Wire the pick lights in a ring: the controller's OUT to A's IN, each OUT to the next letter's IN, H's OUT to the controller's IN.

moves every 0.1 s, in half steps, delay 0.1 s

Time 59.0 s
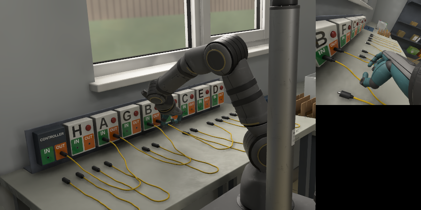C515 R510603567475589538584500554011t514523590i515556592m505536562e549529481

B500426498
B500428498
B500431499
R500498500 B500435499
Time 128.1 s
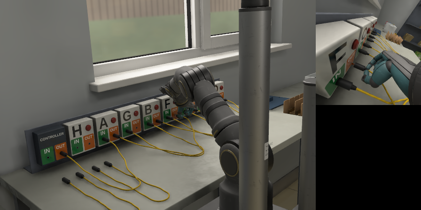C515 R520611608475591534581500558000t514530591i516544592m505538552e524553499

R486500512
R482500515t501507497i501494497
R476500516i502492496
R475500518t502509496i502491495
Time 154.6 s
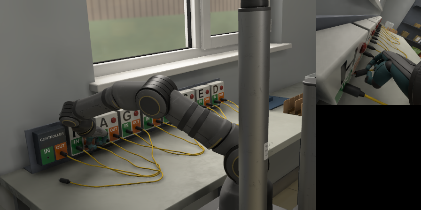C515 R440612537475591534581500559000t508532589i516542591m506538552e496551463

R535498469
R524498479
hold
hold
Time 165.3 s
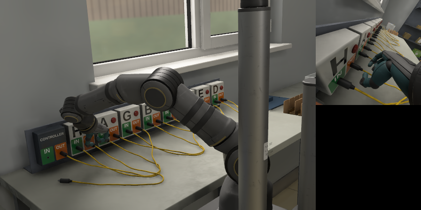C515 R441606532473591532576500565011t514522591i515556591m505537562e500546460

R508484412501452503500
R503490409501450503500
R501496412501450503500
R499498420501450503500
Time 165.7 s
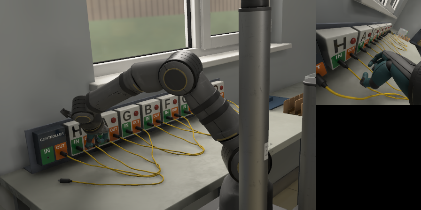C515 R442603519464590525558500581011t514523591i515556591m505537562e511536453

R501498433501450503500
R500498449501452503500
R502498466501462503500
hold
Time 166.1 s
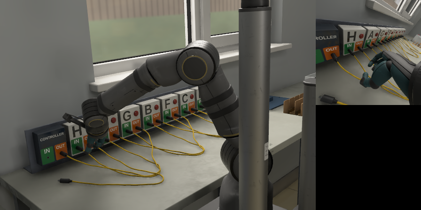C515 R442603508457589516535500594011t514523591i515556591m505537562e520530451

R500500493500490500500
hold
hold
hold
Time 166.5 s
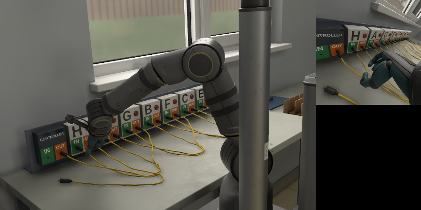C515 R442603506456589513529500596011t514523591i515556591m505537562e524529451

B500501500
B500510500
B500525500
R498500499 B500538500
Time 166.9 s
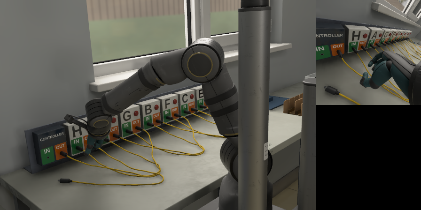C515 R440603505456589513529501596011t514523591i515556591m505537562e523529450

B500541501
B500533501
B500517500
hold
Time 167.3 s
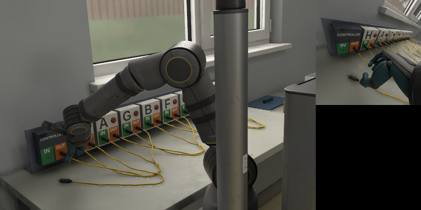C515 R428603494457589513529500596011t514523591i515556591m505537562e511529439

hold
hold
hold
hold
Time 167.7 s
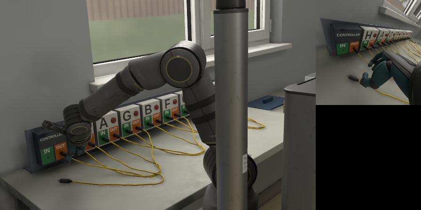C515 R429603495456589513529500596011t514523591i515556591m505537562e511529439

hold
R498526503
R493556503
R490586505
R487600506t500503500i500498501
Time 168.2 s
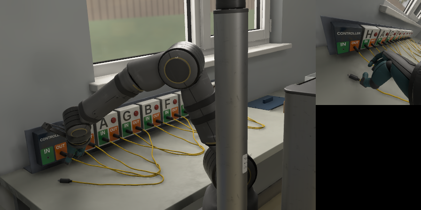C515 R429606495456589513529500596011t514523591i515556591m505537562e510529439

R488592504t500505500i500496501
R491574504i500495501
R495546501i500495500
R498524503i501494500
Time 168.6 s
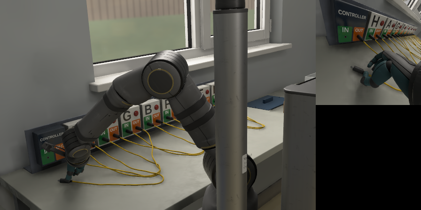C515 R427620495456589513529500596006t514526591i515553592m505537562e501534438

Ri501494500
R501502503t501501500i501494500
Rt501502500i501494499
Rt500503500
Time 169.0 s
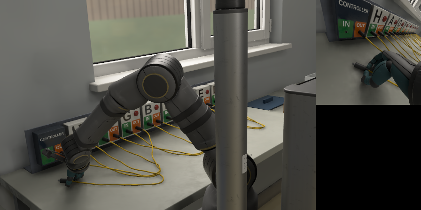C515 R426623495456589513529500596001t514528591i516547592m505537562e499535438

Rt500501499
Rt500506497i501494496m500500498
Rt501510494i502490493m500500497
R502494501t501512494i502489493
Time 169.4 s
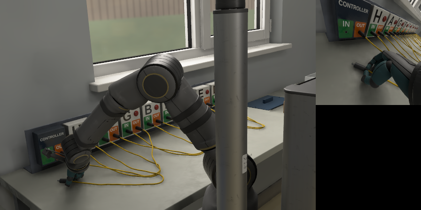C515 R426623495456589513529500596000t515529591i516544592m505537562e499535438

R502486501500502500500t501508497i501493496m500500497
R499476502497514501500t501505498i501495498m500500497
R498468503492526502500
R491460507489536503500m500500497
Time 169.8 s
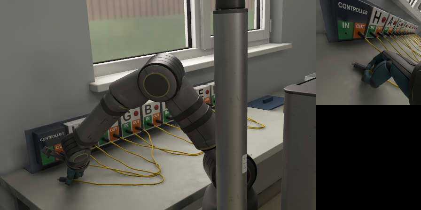C515 R426621496457589514532501595000t515529590i516544592m505537558e499535438

R484456511486542503500
R470458519486546503500
R460462525485546505500m500500498
R455472532485546505500t501506497i501494496m500500498
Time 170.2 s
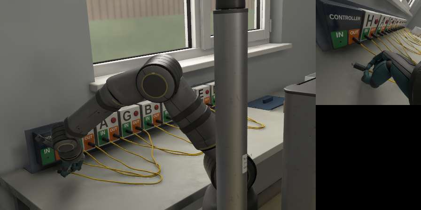C515 R424615497458589517549506587000t515529590i516544592m505537556e498536439

R456480534485546505500t501507497i501493496
R462490533485546505500t501508496i502492495m500501498
R466494529485544505500t501509496i502491495
R474498524488536504500t501511495i502490494
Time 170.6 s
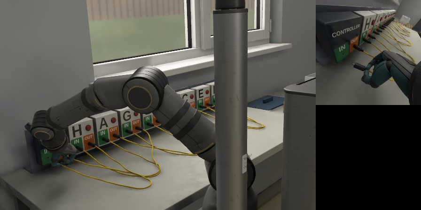C515 R417612502461590521571515569000t515529590i516543592m505537553e487546445

R480498521492526502500t501512494i502490493
R489500514495514501500t501510495i502491494
Rt501507497i501494496
Rt501505498i501495497
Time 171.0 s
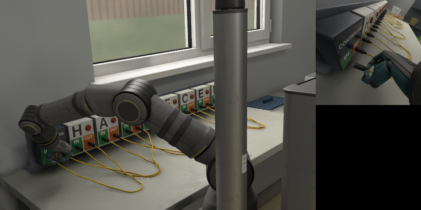C515 R414611505463590522579518559000t514530590i516543592m505538553e483551447

R501498503
hold
hold
hold
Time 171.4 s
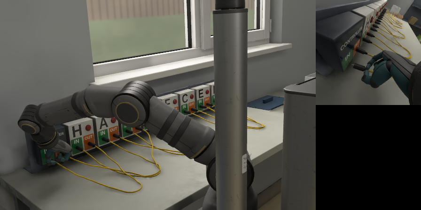C515 R414612505463590521579519558000t514529591i517544592m505538553e483551448

R501496503
R502496504
R503496507
R503496507
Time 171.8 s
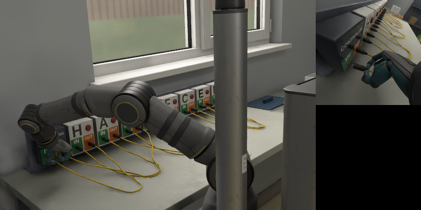C515 R414611506463590522579519558000t514529591i517544592m505538553e483551448

hold
hold
hold
R501500505
R499500509
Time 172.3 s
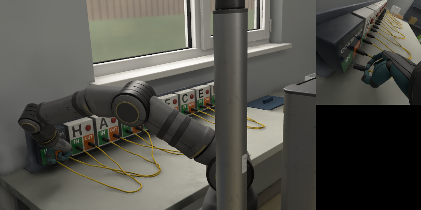C515 R414611506463590522579519558000t514529591i517544592m505538553e483551448

R497500512
R496500511
R492500509
R488500509
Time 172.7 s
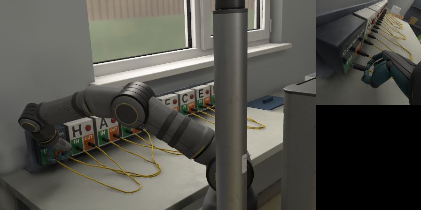C515 R413611508463590521579519558000t514529591i517544592m505538553e482552449

R484500511
R480498514
R480500518t501507497i500493496
R479500520t502508496i500492495
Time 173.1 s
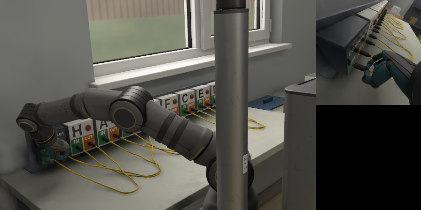C515 R412611509463590522580519558000t514530590i517544592m505538553e481555450

R481500519t502509496i501491495
Rt503510495i502490494
Ri500489494
Rt503511495
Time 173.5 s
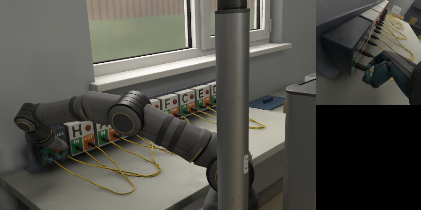C515 R410611509463590521580519558000t513530590i516544591m505538552e479558452

hold
Ri502488494
R492500514i502489494
R495500509t503506496i501494496m500499502
R501500503500500500500t502498500i500504499m500498504
R504500500t502493500i499510500m500499509
R509496496t501492501i498511501
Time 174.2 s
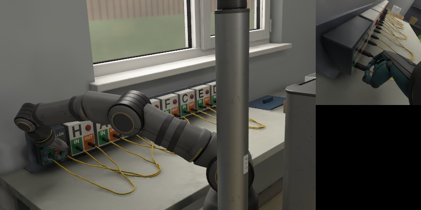C515 R410611509463590522579519558000t513530590i516545591m505537554e479557451

R515478490t502492501i498510501
R523456486t501495501i499504501m500500503
R543430484t500499500
R564412482t499497500i499503500
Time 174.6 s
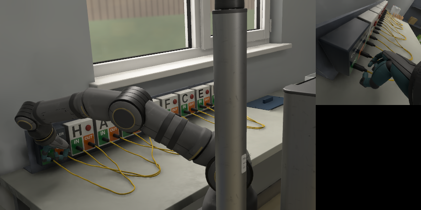C515 R412609508463590522580519558012t515522590i514557592m505537562e481554450

R590406486t499492501i499508500
R608408490t498489501i499512500
R621414496t498490500
R628418497
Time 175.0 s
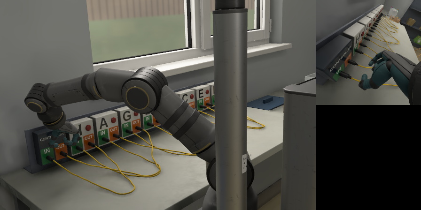C515 R423596506463590522579519558021t514516591i513563592m506536563e492541446

R629420498
R629420498t501499500
R628420500t501500500
R628420500
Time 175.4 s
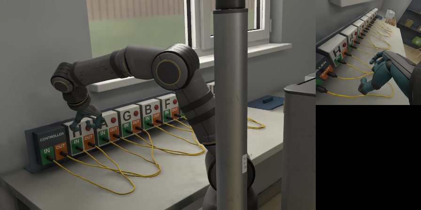C515 R442583505462590522579519558030t512510591i513569592m506536563e510529443

R626422501
R621424500
R608434499
R589444500
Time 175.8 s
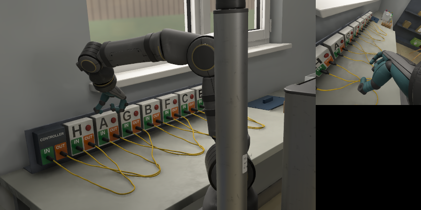C515 R463570505462590522579519558030t513510591i513569592m506536563e533524442

R560464501
hold
hold
hold
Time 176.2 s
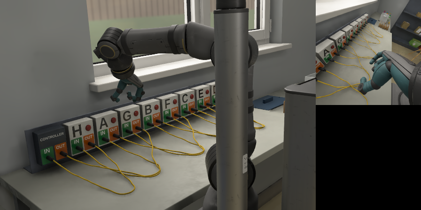C515 R472564505463590522579519558030t513510591i513569592m506536563e539524442

hold
hold
hold
hold
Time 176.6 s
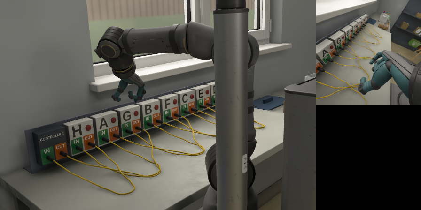C515 R473564505463590522580519558030t513510591i513569592m506536563e540524442

hold
hold
hold
hold
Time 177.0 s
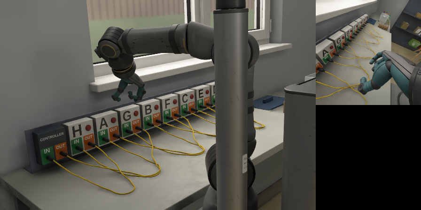C515 R473564505463590522580519558030t513510591i513569592m506536563e540524442

done
